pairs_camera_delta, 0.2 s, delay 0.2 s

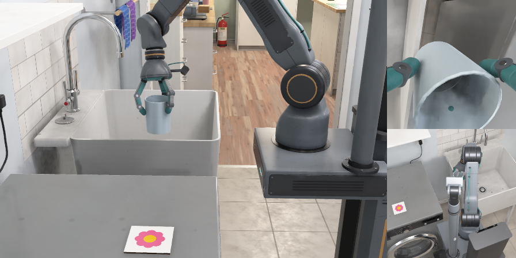R -105 -59 1402, 6 100 5, -30 7 -95, 72, tips 0 -47 146, 37 21 146, -38 22 146. Camera 577, 0 -93 -36

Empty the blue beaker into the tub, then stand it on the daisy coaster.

position x=+1 y=-43 z=+106 rotation rx=+8.0 ry=+4.4 rz=-0.9 grip=-14 thumb thumb_x=+0 thumb_y=+15 thumb_z=-3 index index_x=-19 index_y=-11 index_z=-5 middle middle_x=+21 middle_y=-12 middle_z=-6
